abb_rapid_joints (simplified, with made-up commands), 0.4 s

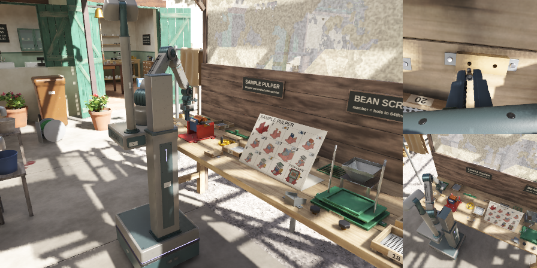R joints 59 41 -7 109 10 29 6, 270 -439 71, 1 -1 -100, -98 -20 0, 9. Torso joints 570. Base. Camera -1582 695 652, 78 -54 -31, -57 -82 0
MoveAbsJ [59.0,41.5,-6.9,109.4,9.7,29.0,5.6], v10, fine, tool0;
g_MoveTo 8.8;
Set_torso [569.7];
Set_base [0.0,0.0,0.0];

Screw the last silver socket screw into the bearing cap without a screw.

MoveAbsJ [65.7,33.5,-1.5,113.1,1.9,33.0,-15.2], v150, fine, tool0;
g_MoveTo 0.0;
